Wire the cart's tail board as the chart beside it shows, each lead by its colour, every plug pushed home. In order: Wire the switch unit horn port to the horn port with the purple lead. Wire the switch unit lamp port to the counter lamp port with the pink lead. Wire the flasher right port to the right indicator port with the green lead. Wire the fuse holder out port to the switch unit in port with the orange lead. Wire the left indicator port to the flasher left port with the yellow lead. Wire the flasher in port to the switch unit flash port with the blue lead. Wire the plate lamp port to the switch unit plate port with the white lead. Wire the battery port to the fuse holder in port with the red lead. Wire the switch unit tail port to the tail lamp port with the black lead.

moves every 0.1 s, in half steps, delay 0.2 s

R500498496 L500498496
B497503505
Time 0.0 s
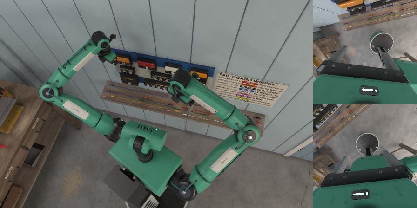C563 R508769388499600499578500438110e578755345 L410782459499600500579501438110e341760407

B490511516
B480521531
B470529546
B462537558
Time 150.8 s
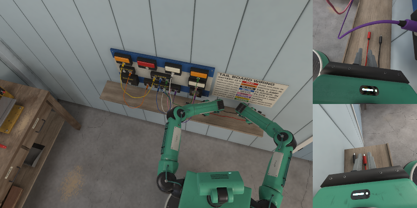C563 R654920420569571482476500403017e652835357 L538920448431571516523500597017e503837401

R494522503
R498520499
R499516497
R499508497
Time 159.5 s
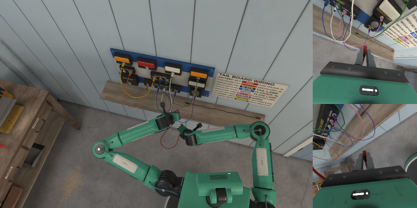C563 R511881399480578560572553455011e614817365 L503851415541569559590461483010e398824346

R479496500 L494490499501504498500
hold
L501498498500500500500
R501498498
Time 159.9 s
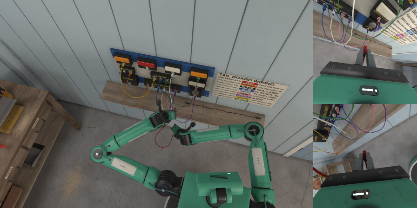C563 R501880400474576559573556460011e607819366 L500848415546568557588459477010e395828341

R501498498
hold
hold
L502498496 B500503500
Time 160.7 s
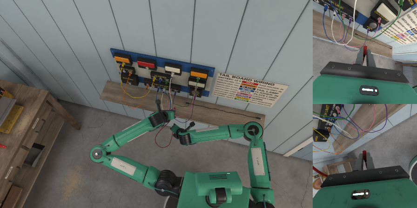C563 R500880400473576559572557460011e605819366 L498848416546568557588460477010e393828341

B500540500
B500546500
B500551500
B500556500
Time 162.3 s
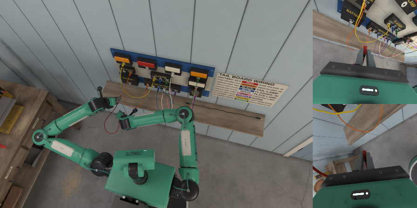C563 R411881426474576559573556460011e516819392 L409848442546568557588459477010e305828367

B500538500
B500532500
B500523500
B500516500
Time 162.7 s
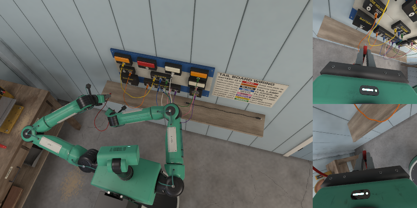C563 R391880432474576559573556460011e498819397 L389848447546568557588459477010e286828373

B500509500
hold
hold
hold
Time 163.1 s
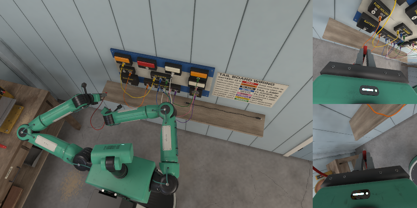C563 R385881433474576559572556460011e491819399 L383848449546568557588459477010e279828375

hold
hold
hold
hold
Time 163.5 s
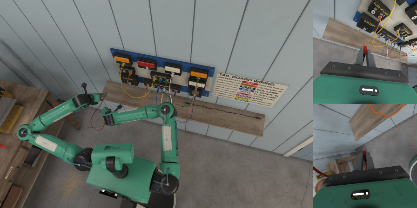C563 R385880433474576559572556460011e490819399 L383848449546568557588459477010e279828374

hold
hold
hold
R508498515503500499500 L506498510
R515498535508500498500 L513498527
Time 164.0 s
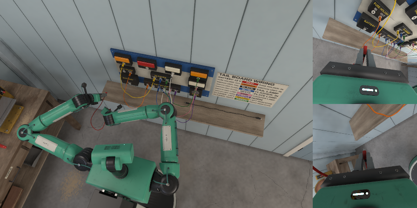C563 R385880433474576559572556460011e490819399 L384848449546568557588459477010e279828374

R525500563513500498500 L523498551503500499500
R532502588516500495500 L529498568
R539502609520500493500 L534498584504500500500
R545500624524500493500 L538498598505500498500e548454562
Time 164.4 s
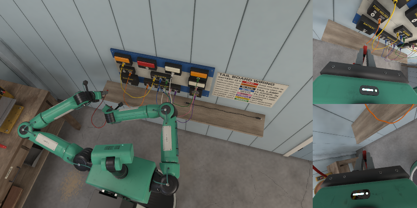C563 R388881441475573563573557463011e492819399 L386848455547567557588459477010e281825379

R548500630526500494500 L540498603505500498500
R552500623523500494500 L543496598505500498500
R564498591516500495500 L553496574
R575496559511500497500 L562496549
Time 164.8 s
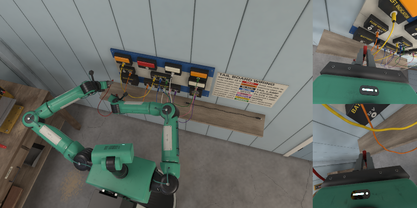C563 R396882467478564574576558472011e494822400 L393848476547566559588459475010e291816392

R569494528 L555494525
R550496509503500499500 L539494507e532482524
R525496500 L518494501
L505496498
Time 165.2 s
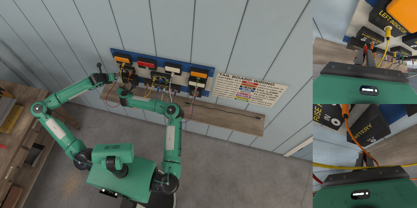C563 R410882483480558579578559477011e501824399 L404848489547565560588459475010e302811403

hold
hold
hold
hold
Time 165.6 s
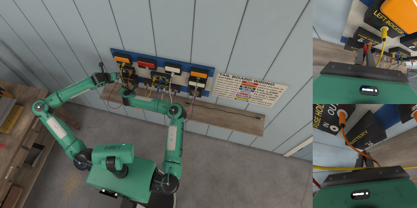C563 R413882483480557579578558478011e504823399 L406848489547565560588459475010e304809404

R502498496 L503496495
R502498496 L503496495
hold
hold
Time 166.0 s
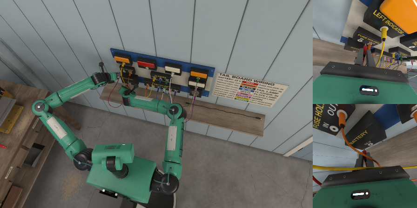C563 R413882483480557579578558478011e504823399 L406848489547565560588459475010e304809405

L502498496
hold
R503504499 L503504499
R504516505 L503518504
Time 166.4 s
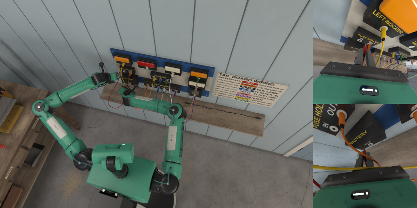C563 R413882483480557579578558477011e504823399 L406848489547565560588459475010e304809405

R503532511502498501500 L501532510503500499500
R502544517 L501544514
R503544520 L502544517
R507532524 L505532521
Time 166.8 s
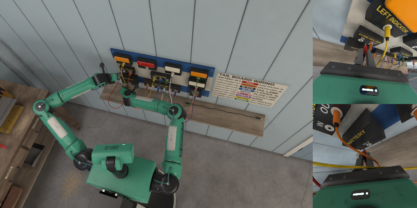C563 R414885484480557579578559478011e503826399 L407851490547565560588459475010e304811406

R509518521 L507516522502500501500
R508506515 L509504516
R505498512 L507498513
R506496510 L506498510
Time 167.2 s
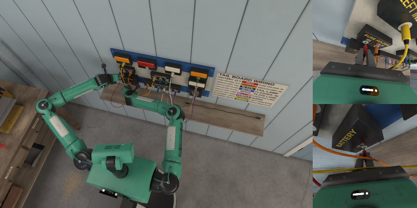C563 R415894490479557580578559478011e502832400 L407860495547564560588459474010e306813408

R505496512 L506496510
R506496514 L507496513e513494509
R507496517 L509496514
R508496518 L509498516
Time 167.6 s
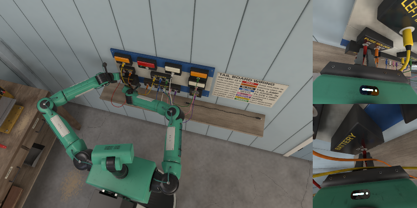C563 R415894491479557579578559478011e501833400 L407860497547564561588460474010e308813410

R508496515 L509498514
R507496513 L508496511
hold
hold
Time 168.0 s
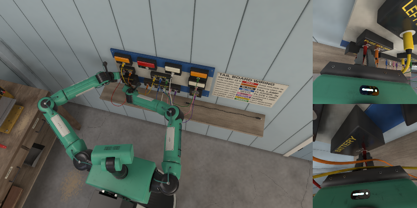C563 R415894493479558579578559478011e500833400 L408860499547565560588460475010e310812411

hold
hold
hold
hold
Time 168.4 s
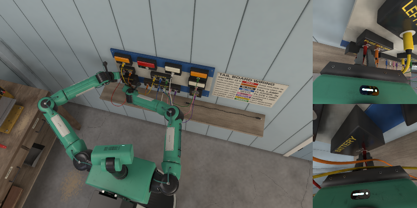C563 R415894493479558579578559478011e500833400 L408860499547565560588460475010e310812411

R506496506502500501500 L506496506
R503496499500500500514 L503496499503500499500
R504496497500500500509
L503496499
hold
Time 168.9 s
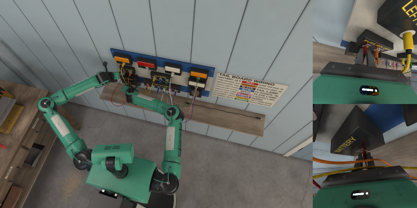C563 R416894493479558578578558478024e500833400 L408860499547565560588460475010e309812411

R500496496 L504496500500500500514
R498488487 L504496500500500500509
R495476472 L504496497
R488460450e505468498 L497488485
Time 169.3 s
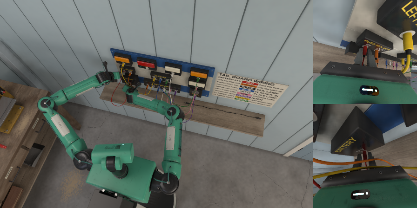C563 R416894493478558579578559478020e501832400 L408859499547565560588460475024e309812411

R480450428496502500500e507454495 L491474470
R473458402487506500500e500456496 L485458451
R470476382478510499500e496464495 L480450432500498500500
R469490372473512499500e486468497 L471462410496492503500
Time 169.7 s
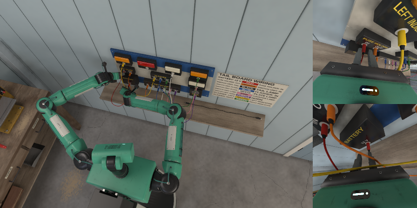C563 R412885481479560577578558476020e503825399 L407856495547565560588460475019e307812409

R467492367470514500500e479472498 L465478392494486508500
R474496366469516499500e480480499 L463490387491484509500
R490500367470518497504e480482499 L461494386491484509500
R530510380472522494500e502484496 L462500384491482509500
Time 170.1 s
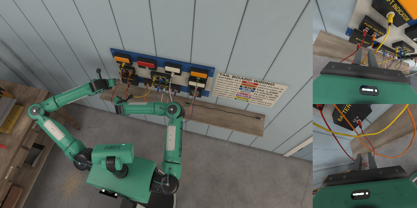C563 R406883454486574566575551458020e501818398 L401850475541568561591462482019e298811399

R571522397474524488500 L467508389491478509497
R604530424480526487500 L479528405492472511507
R623536448485526485500 L493548424492466514500e526474523
R633536460489526483500 L507564449492466514500e554462547
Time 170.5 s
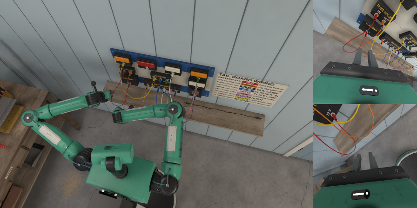C563 R412885432498584554570539441024e502814397 L394850454530573561594465495019e291812391

R632536462489526483500 L515570472494466515500e574458565
R630536461489526483503 L518572483495466513500
R628536460489526483500 L520572484495468513500
R628534460489526483494 L520572484495468513500
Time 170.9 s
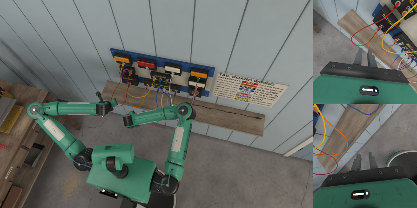C563 R439893423517588545561526426024e517813394 L395863443507578562595475520016e300806399

R629534458489526483500 L519572481498468512500
R629534458489526483500e564504471 L519570481498468512500e606506564
R629534458489526483500e563504468 L521570482496468512500
R628534460491524484500e562508465 L521568482496468512500
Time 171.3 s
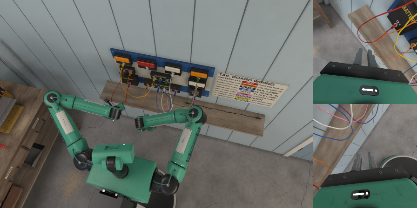C563 R470901414537587532547512413021e531815390 L399881440482580557587486546016e321803415

R627534459491524484500 L520570479496468512500
R610528464491522484500 L522568480496468512500
R592524468491518486500 L519568481496470512500
R567516477494514490500 L517562484496472512500
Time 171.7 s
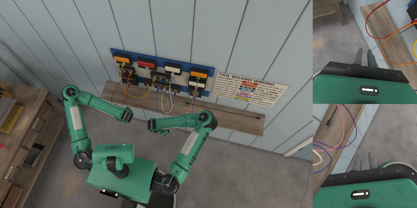C563 R496909407552583518532501405021e545816382 L404897436462579548574495567016e343809427

R544510485497510494500 L515552485497476510500
R523504492 L511536488499484506500
L507524490500490504500
L503510495499494502500
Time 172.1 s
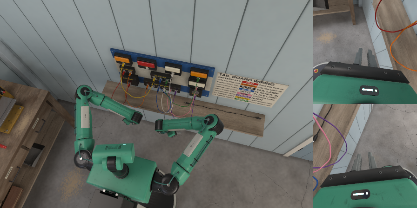C563 R509912403558581510524495403021e552818377 L407909434448577537561502579016e359819433

hold
hold
hold
hold
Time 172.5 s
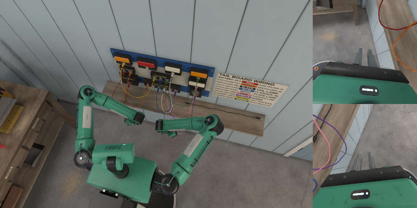C563 R510912403559580510523495403021e553818377 L408912433445576534557504582016e362823434

hold
R496498500 L497500501
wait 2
L498498499
hold
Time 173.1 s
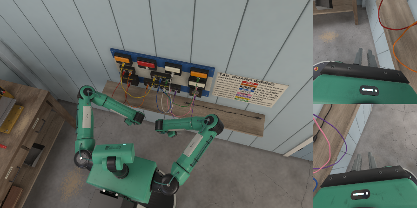C563 R509912403559580510523495403021e553818377 L408912433445576534557504582016e362823434

L499498497
B500496500
B500489500
B500480500
B500471500
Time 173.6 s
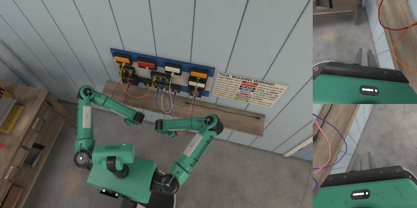C563 R510912403559580510523495403021e553818377 L408912433445576534557504582016e362822434

B500464500
B500457500
B500449500
B500444500
